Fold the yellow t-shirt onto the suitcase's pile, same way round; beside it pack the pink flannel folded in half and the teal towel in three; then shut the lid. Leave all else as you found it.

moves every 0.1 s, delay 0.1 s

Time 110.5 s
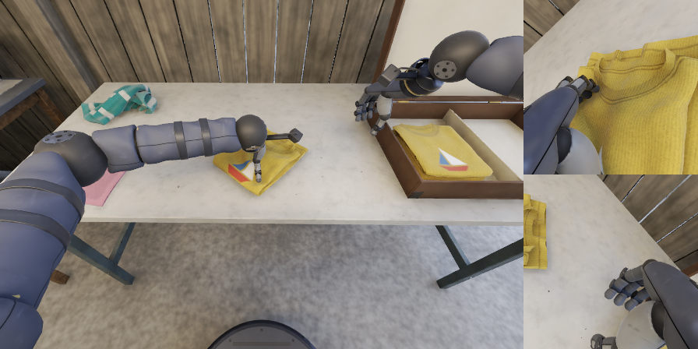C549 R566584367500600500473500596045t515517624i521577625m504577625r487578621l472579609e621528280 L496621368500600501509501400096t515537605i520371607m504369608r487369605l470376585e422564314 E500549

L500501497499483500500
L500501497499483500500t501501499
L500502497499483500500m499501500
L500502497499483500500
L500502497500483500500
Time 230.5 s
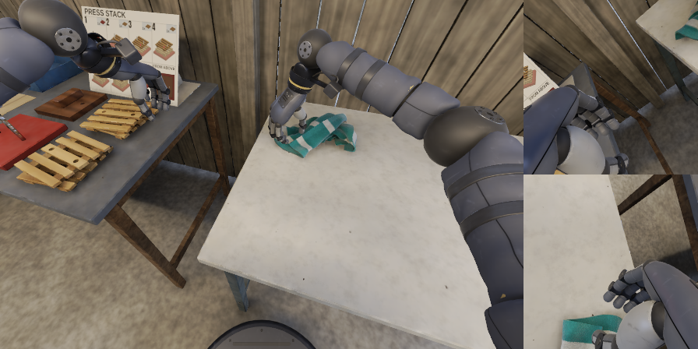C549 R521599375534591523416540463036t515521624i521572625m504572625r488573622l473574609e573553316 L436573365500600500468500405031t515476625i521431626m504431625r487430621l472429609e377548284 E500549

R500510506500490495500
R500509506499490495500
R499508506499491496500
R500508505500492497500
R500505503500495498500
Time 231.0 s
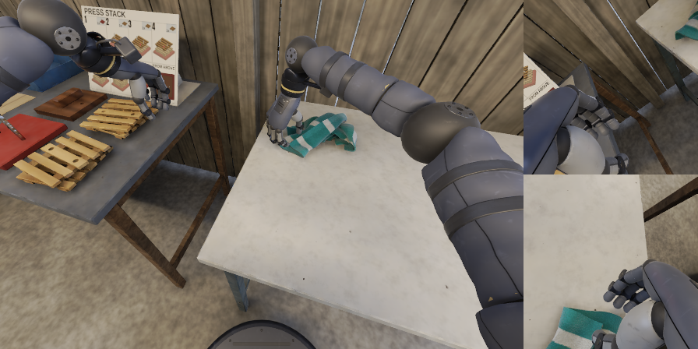C549 R521604378536589528427546450036t515521624i521572625m504572625r488573622l473574609e565554318 L436573365500600500468500405031t515476625i521431626m504431625r487430621l472429609e377548284 E500549

hold
hold
hold
Rt500499500i500502500
Rt500492501i501510502m501505501r500494498l500499500
Rt500480502i501520502m501516502r500481487l502486496
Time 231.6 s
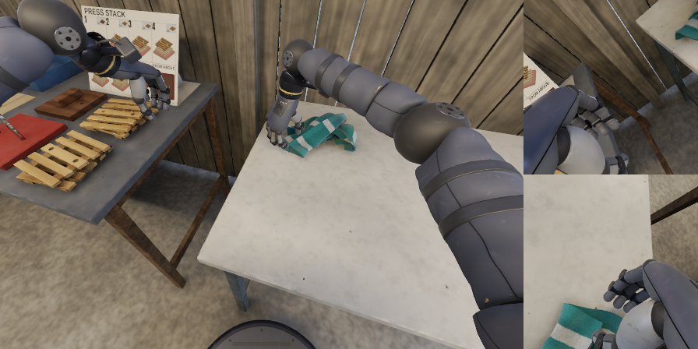C549 R520604379537588529429547448040t515520624i521576626m504573625r488572621l473574609e564554318 L436573365500600500468500405031t515476625i521431626m504431625r487430621l472429609e377548284 E500549

Rt500472500i502528499m502527501r501469467l506468480
Rt500475497i502520498m502528499r502474453l506467462
Rt500485497i501513497r502488460l505480458
Rr500498478l501495473
Ri500502499r500500493
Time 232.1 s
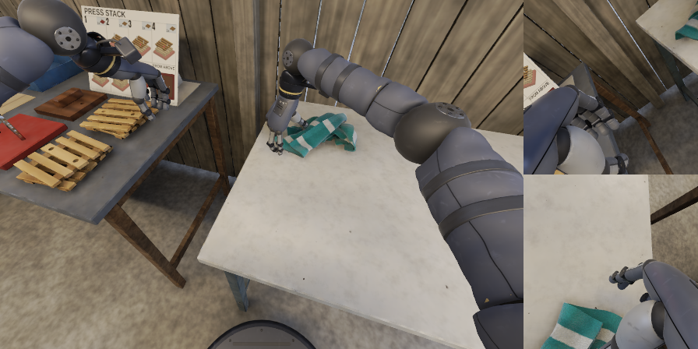C549 R520604379537588529429547448096t515489623i523603625m506606625r490540568l479538564e564554318 L436573365500600500468500405031t515476625i521431626m504431625r487430621l472429609e377548284 E500549

Rr500500498
R501500500t500510501i500493500m500492500l500501497
R502500501499502502500t500511501i501490500m500488500l500501497
R502500501498503503500t500514501m500488500r500500499
R502500501498503504500t500512500i500491499m500488500
R502500500498503504500t500512500i500489500m500488500
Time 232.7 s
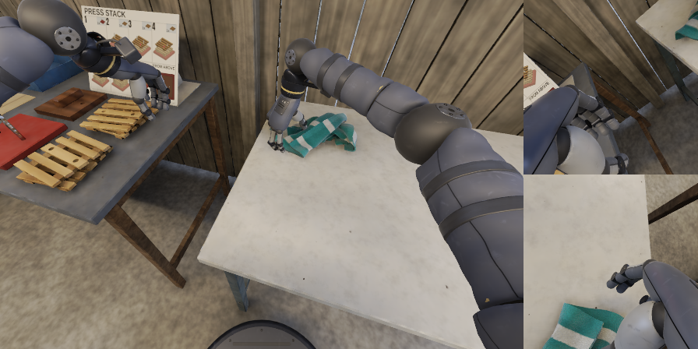C549 R521604379534590526425543449074t515503625i524591625m506592625r490540566l479539560e564554318 L436573365500600500468500405031t515476625i521431626m504431625r487430621l472429609e377548284 E500549

R503500501497504504500t500513500i500488500m500488500
R503500501497504505500t500512500i500488500m500488500
R503501501497504505500t500511500i500489500m500488500
R504501501497505505500t500508499i500496500m500495499r500500499l500500499
R503500501497505505500t500499500i500498500m500498500r500501500
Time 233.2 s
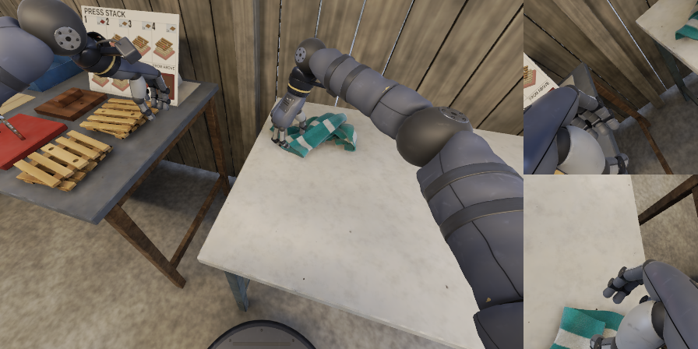C549 R522605379528594519419534453040t515519625i524574625m506575625r490540566l479539560e566556317 L436573365500600500468500405031t515476625i521431626m504431625r487430621l472429609e377548284 E500549

R503501501497505505500t500503499i500496499m500497499
R504501501497505506500t501517496i499489498m500489498r500500498l501500498
R504502502497505506500t500504500i500498500m500498500r500499500l501500500
R504502502497505506500t501514497i499494499m500494498r500500498l501500499
R504501501497504506500t499491502i500505501m500505501r500500501l500500502
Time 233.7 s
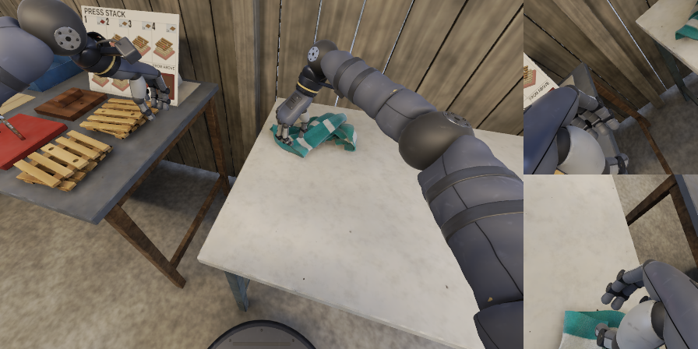C549 R524606380520597511412522459024t515529623i523568625m506569624r490540565l479539558e567558317 L436573365500600500468500405031t515476625i521431626m504431625r487430621l472429609e377548284 E500549

R504502501497504505500r500500501l500500501
R504503501497505505500
R503502501497505505500
R504503501498504505500
R503504501498504505500
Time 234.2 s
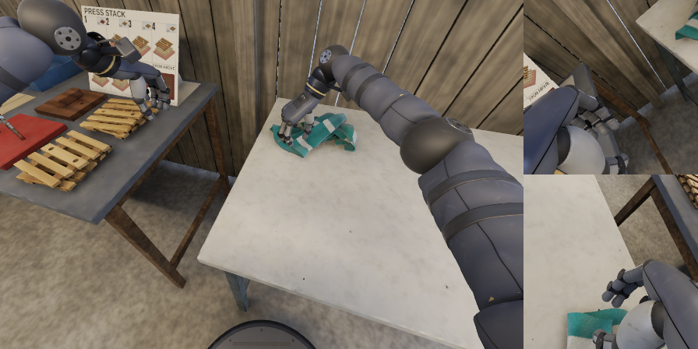C549 R526607380509599504406510466035t514522624i523572625m506572625r490540566l479539559e569560317 L436573365500600500468500405031t515476625i521431626m504431625r487430621l472429609e377548284 E500549

R503505501498504505500
R504507501498503504500
R504508501498503504500
R502507501499503504500
R501505500499502503500
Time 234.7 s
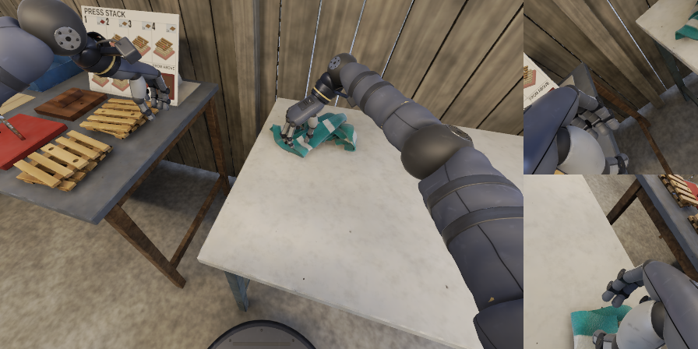C549 R527610380502600500404502472035t514522624i523572625m506572625r490540566l479539559e571563316 L436573365500600500468500405031t515476625i521431626m504431625r487430621l472429609e377548284 E500549

hold
R500500500
hold
hold
hold
R499502503
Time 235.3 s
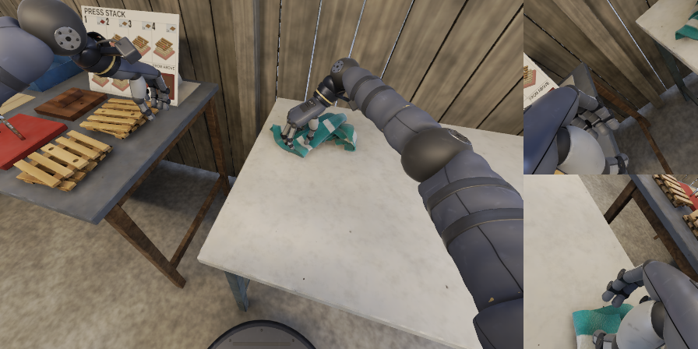C549 R527611380500600500404500473035t514522624i523572625m506572625r490540566l479539559e571564316 L436573365500600500468500405031t515476625i521431626m504431625r487430621l472429609e377548284 E500549

R498505505
R498507504
R499508502
R501509501
R501508500
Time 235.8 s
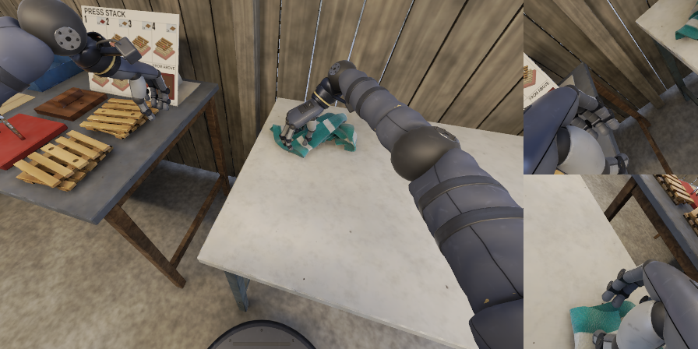C549 R527614382500600499404500473035t514522624i523572625m506572625r490540566l479539559e566564317 L436573365500600500468500405031t515476625i521431626m504431625r487430621l472429609e377548284 E500549

R500505500
hold
Rt501499500
hold
hold
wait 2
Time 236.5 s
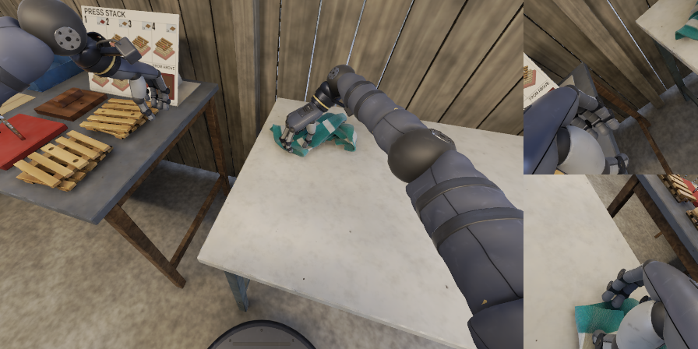C549 R527616382500600500404500473036t515521624i523572625m506572625r490540566l479539559e566565317 L436573365500600500468500405031t515476625i521431626m504431625r487430621l472429609e377548284 E500549

R499500501
hold
hold
hold
R502501500t500504500i500496500m500497500
Rm500496500
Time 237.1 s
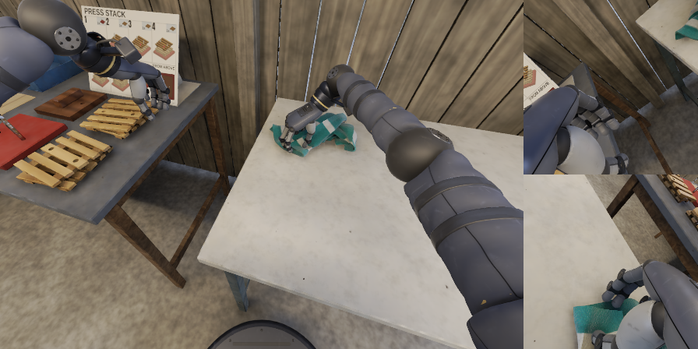C549 R527616382500600500404500473033t515522624i523570625m506571625r490540566l479539559e565564317 L436573365500600500468500405031t515476625i521431626m504431625r487430621l472429609e377548284 E500549

R503501500t499504500i500496500
R503500501t500504500i500496500m500496500
Rt500504500i500496500m500496500
R502500501t500503500i500496500m500496500
Rt500504500i500495500m500496500
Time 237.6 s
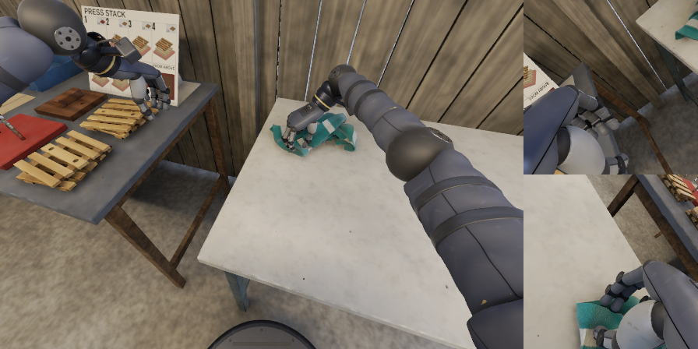C549 R528616383500600500404500473022t515528624i523564625m506565625r490540566l479539559e564564317 L436573365500600500468500405031t515476625i521431626m504431625r487430621l472429609e377548284 E500549

R502501500t500504500i500495500m500496500
R503501500t500504500i500495500m500496500
R503501501t500504500i500495500m500496500
R503500501t500504500i500495500m500496500
R502500501t500504500i500494500m500495500
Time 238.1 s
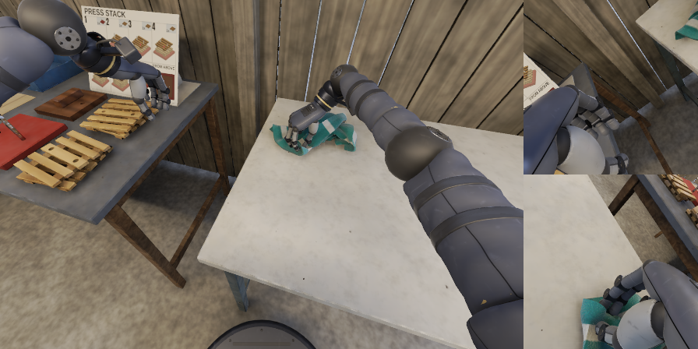C549 R529616383500600500404500473011t515533624i523557626m506560625r490540566l479539559e564564317 L436573365500600500468500405031t515476625i521431626m504431625r487430621l472429609e377548284 E500549

R502501501t500504500i500494500m500495500
R502501500t500504500i500494499m500495500
Rt500504500i500493499m500495500
R501501500t500505500i500493499m500495500
Rt500507500m500494500
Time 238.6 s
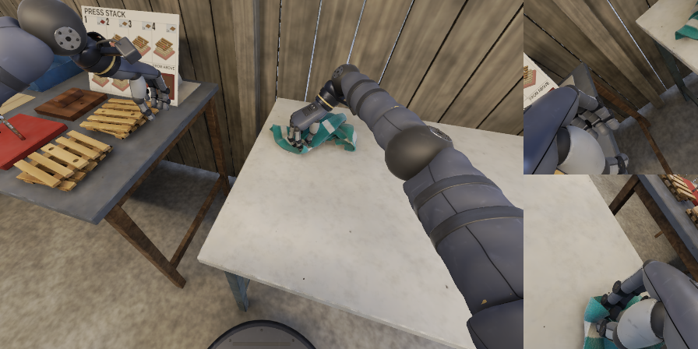C549 R530616383500600500404500473003t515535625i525551626m506554626r490540566l479539559e564563317 L436573365500600500468500405031t515476625i521431626m504431625r487430621l472429609e377548284 E500549

Rt500502499m500493499
Rt500506498i498497499m500496498
Rt502522492i496490496m499489494r500500499l500500499
Rt504537484i494483493m498483490r500500497l500500497
Rt506546475i492478489m497478486l501500497
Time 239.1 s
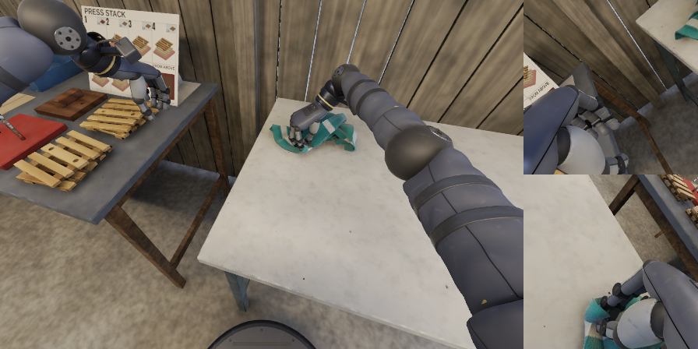C549 R530616383500600500404500473001t515535625i524550626m507552626r490540565l479539558e564563317 L436573365500600500468500405031t515476625i521431626m504431625r487430621l472429609e377548284 E500549

Rr500500497
Rr500500497l501501498
Rl501500498
Rr500500497l500500498
Rr500500497l500500498
Rl500500498
